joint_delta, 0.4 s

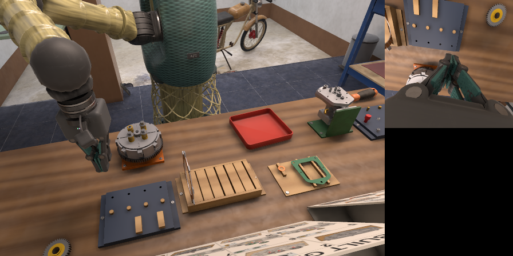R joints 128 44 50 77 -61 -86 -145, 848 -409 127, -1 1 -100, -22 -98 0, 0. Torso joints 455. Base. Camera 1266 -307 529, -73 19 -65, 29 96 -4

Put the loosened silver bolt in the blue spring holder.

R454495492483485549496499 B500500500
